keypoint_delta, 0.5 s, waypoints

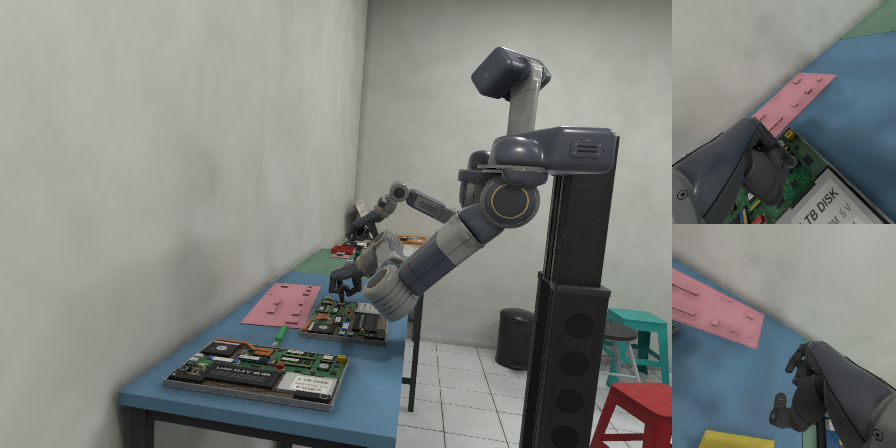R 107 253 1572, 0 100 0, -93 0 37, 20, tips 17 23 107, 17 71 108, 7 44 74, -10 40 66, -21 40 59. L 43 372 1322, -8 98 17, 90 14 -41, 0, tips 21 -44 80, 18 -46 124, 6 -43 74, -10 -41 66, -22 -39 60. Base. Camera 404, 1 11 99, 100 -7 0

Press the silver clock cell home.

R500500500497500502505500498t501500500i500500500m500500499r500500500l499500500 L500523500501499499501499500t501499500i500499501m500500500r500500500l500500500 B500500500
